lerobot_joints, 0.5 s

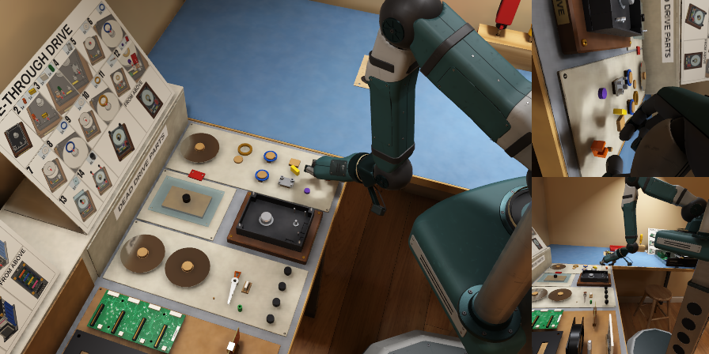R joints -27 63 129 -67 -51, 473 189 25, 60 -22 -77, 42 91 6, 12, tips 17 28 107, 17 66 108, 7 44 74. Torso joints 740. Base. Camera -340 606 1145, 59 -19 -79, -31 -95 0
{"j1.pos": -26.8, "j2.pos": 62.6, "j3.pos": 129.3, "j4.pos": -66.7, "j5.pos": -51.3, "grip.pos": 12, "thumb_x.pos": 17.0, "thumb_y.pos": 28.2, "thumb_z.pos": 106.6, "index_x.pos": 17.3, "index_y.pos": 65.9, "index_z.pos": 108.1, "middle_x.pos": 6.6, "middle_y.pos": 43.7, "middle_z.pos": 74.0, "t1.pos": 740.4, "forward.pos": 0.0, "left.pos": 0.0, "turn_left.pos": 0.0}

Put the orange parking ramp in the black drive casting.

{"j1.pos": -24.8, "j2.pos": 60.6, "j3.pos": 129.5, "j4.pos": -62.3, "j5.pos": -29.9, "grip.pos": 12, "thumb_x.pos": 17.0, "thumb_y.pos": 27.9, "thumb_z.pos": 106.7, "index_x.pos": 17.7, "index_y.pos": 65.2, "index_z.pos": 108.1, "middle_x.pos": 6.6, "middle_y.pos": 43.8, "middle_z.pos": 73.9, "t1.pos": 740.4, "forward.pos": 0.2, "left.pos": 0.0, "turn_left.pos": 0.0}
